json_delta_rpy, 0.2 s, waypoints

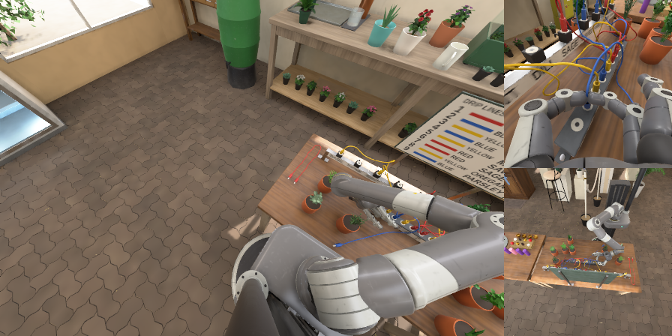R 543 -181 74, 34 -82 -46, -92 -39 0, 0, tips 0 -13 157, 30 95 176, 0 8 159, -30 95 176. Base. Head 35 61. Camera -7 194 859, 40 28 -87, 57 -82 0

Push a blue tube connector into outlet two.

{"arm": {"position": {"x": -2.1, "y": -0.4, "z": -2.2}, "rotation": {"roll": 0.0, "pitch": 0.4, "yaw": -0.2}, "thumb": {"thumb_x": 0.0, "thumb_y": 13.0, "thumb_z": -7.7}, "index": {"index_x": 0.0, "index_y": -0.5, "index_z": -0.1}, "middle": {"middle_x": 0.0, "middle_y": -22.9, "middle_z": -14.8}, "ring": {"ring_x": 0.0, "ring_y": -0.4, "ring_z": 0.2}}}
